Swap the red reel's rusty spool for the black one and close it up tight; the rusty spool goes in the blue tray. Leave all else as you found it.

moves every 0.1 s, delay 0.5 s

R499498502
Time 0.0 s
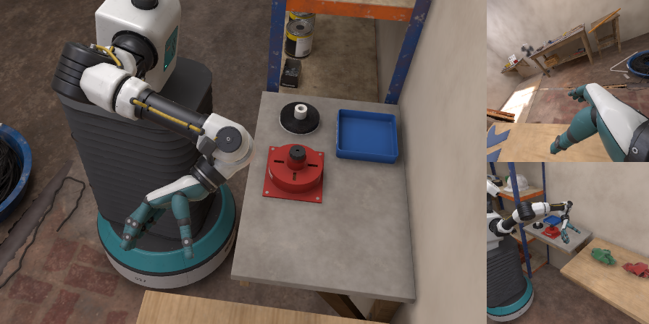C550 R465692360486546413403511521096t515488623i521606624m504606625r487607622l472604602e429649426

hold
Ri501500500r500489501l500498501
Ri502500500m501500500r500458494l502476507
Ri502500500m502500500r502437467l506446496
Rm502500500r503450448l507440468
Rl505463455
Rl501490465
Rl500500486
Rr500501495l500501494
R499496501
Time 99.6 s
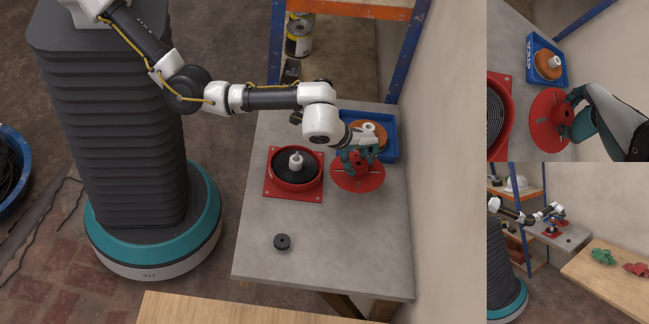C550 R570732445529593478572494569038t515519624i525574625m506572625r490541558l479540552e466696464

R454497513
R466505510
R480512507
R492519503
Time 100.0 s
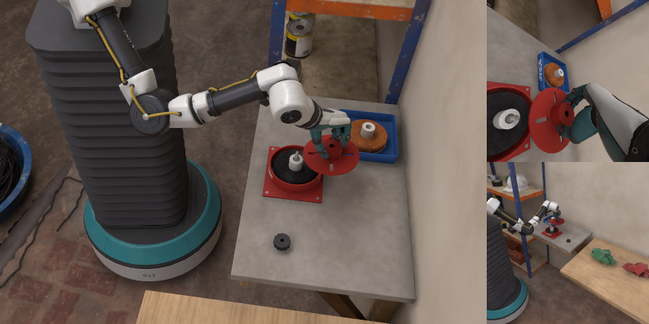C550 R547723450529593478572494569038t515519624i525574625m506572625r490542557l478541551e445702452

R498520501500499501500
R500514501
hold
hold
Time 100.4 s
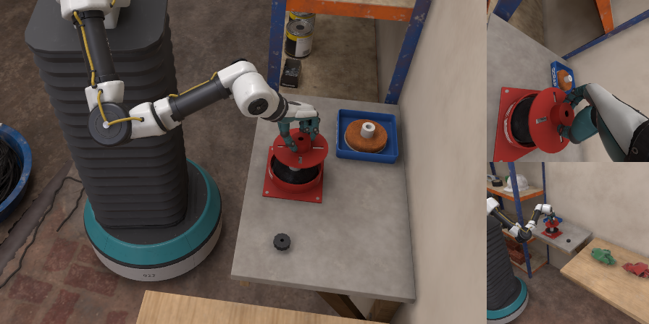C550 R536725453529593478572494569038t515519624i525574625m506572625r490543556l478542551e429699442

hold
hold
hold
R500498501
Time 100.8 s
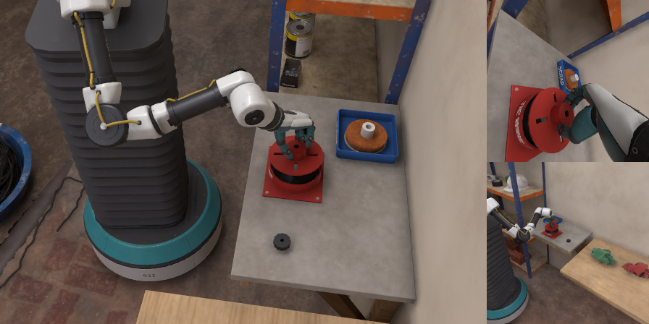C550 R535732453529593479571494570038t515519624i525574625m506572625r490543556l478542551e428702444

R501498501
hold
Rt506539486i496477493
R499498501
R499499501
R501503500501500501500
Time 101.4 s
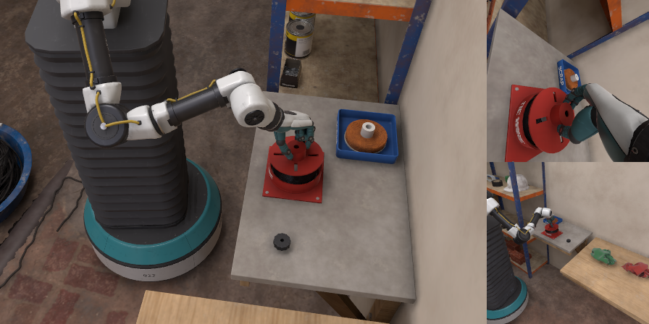C550 R535732453529593479571494570038t515519624i525574625m506572625r490543556l478542551e428702444

R502507499502500502500
R502509500502500502500
R501510501502500502500
R500510501
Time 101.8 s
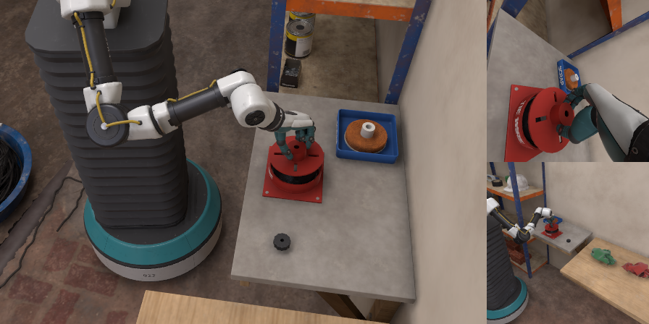C550 R535732453529593478571494570038t517519624i525574625m506571625r490543556l478542551e428702444

R499509501
R499507501
R499504501t502539486m500485495
R499501501
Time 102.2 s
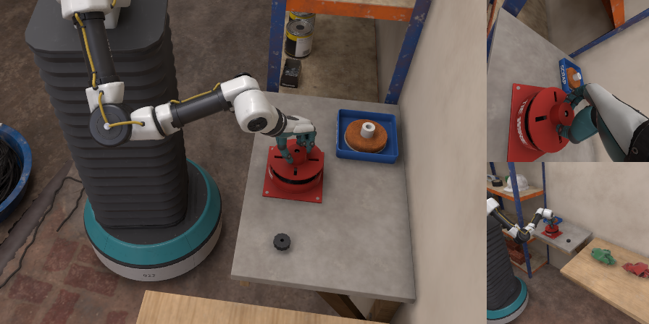C550 R536736453526595481571494570038t517519624i524574625m506571625r490543556l478542551e430703447

hold
hold
hold
Rt502521496i498488498m500491498
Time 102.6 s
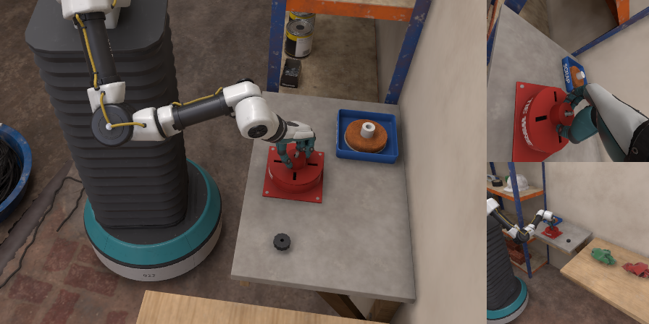C550 R536740453526595482572494570038t517519624i525574625m506571625r490543556l478542551e430705448

R500498501t501500500i500499500m500499500
Rt500498500i500502500m500502500
R500497501t500497500i500504500m500504500
R500491501t500493500i500508500m500508500r500499502l500499501
R500483501t499494500i499507500m500507500r500497503l501497503
R500472501500500501500t499498500i499501500r500498506l501498505
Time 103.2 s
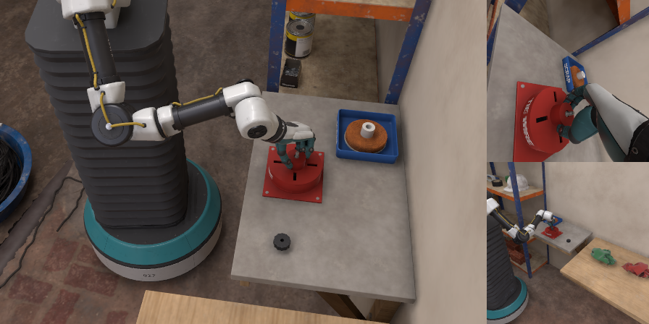C550 R536740453526595482572494570041t516517624i525575625m506572625r490543556l478542551e429705448

R499467499m501501500r500499504
R498472493501501501500t500502500r500500503l500500502
R496482483503503502500r500500502l500500503
R493494467504505504500t500501500r500500502
